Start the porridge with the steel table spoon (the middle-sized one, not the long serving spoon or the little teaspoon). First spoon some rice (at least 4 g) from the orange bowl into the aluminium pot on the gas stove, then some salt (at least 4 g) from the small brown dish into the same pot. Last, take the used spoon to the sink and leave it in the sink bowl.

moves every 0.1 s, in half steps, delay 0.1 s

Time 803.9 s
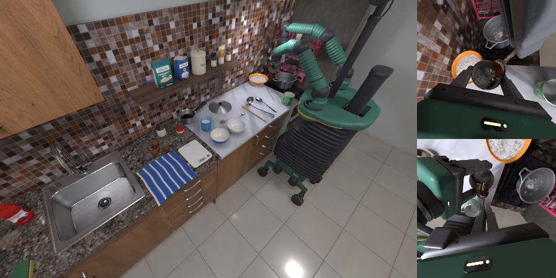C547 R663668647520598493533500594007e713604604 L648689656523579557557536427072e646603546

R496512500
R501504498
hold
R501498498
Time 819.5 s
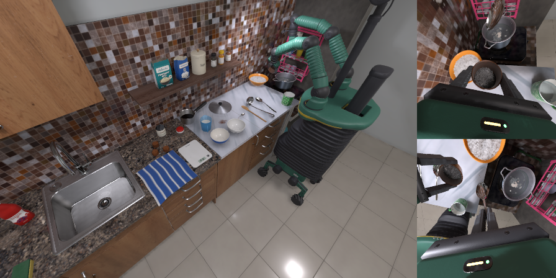C547 R679657662516599496534498594007e721600608 L648689655524579556558535426072e662600554

R448508424495500496500
R458520435497500496500
R466528450499500497500
R475536474
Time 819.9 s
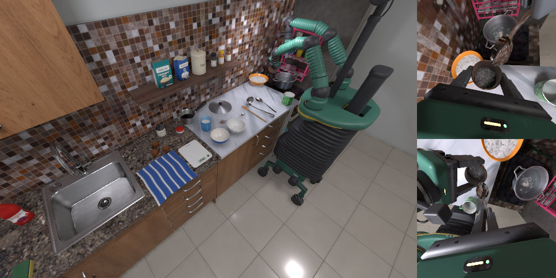C547 R667661647519598494533500594007e715602602 L648689656523579557557537427072e663599554

R481540493
R483538503
R487532505
R489524504
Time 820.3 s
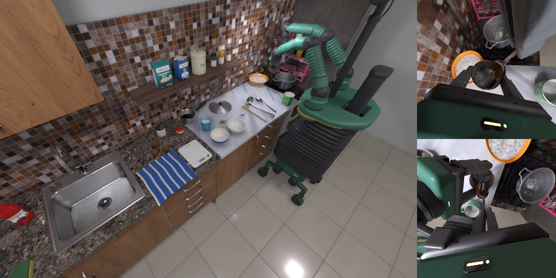C547 R663669647519598493533500594007e712605603 L648689656523579557557536427072e663599554

R493518501
R496510500
R499506497
hold
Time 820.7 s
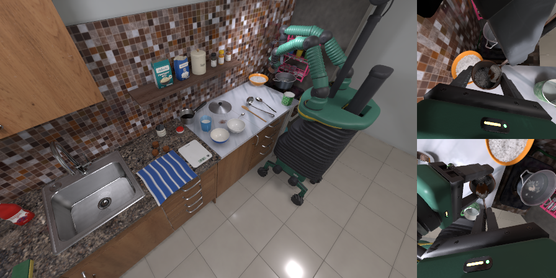C547 R661673648519598493533500594007e711606604 L648689656523579557557536427072e663599554

hold
hold
R507504499504500511500 L501496498504500511500
R512514497507500523500 L501498498508500524500
